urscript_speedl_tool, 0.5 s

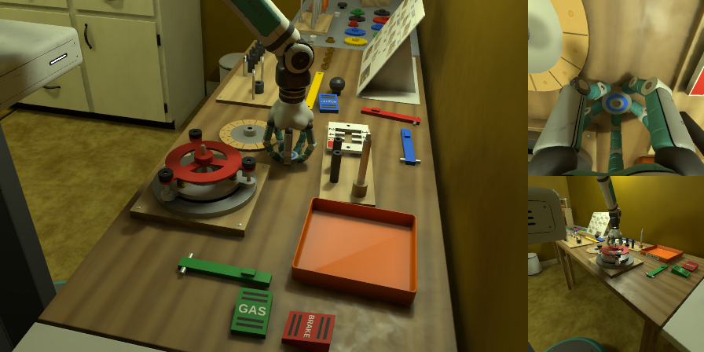R 73 599 970, 0 100 0, 48 0 -87, 40, tips 0 -27 147, 27 -8 146, 17 23 146, -17 23 146, -26 -8 146. Camera 613, 1 56 83, 100 -2 0

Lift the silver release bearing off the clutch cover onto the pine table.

speedl(in_tool([0.000, -0.001, -0.013, 0.00, 0.00, 0.00]), a=5)
rq_move(175)
set_thumb([0.000, -0.023, 0.005])
set_index([0.024, -0.006, 0.007])
set_middle([0.018, 0.020, 0.006])
set_ring([-0.016, 0.021, 0.006])
set_little([-0.025, -0.007, 0.007])
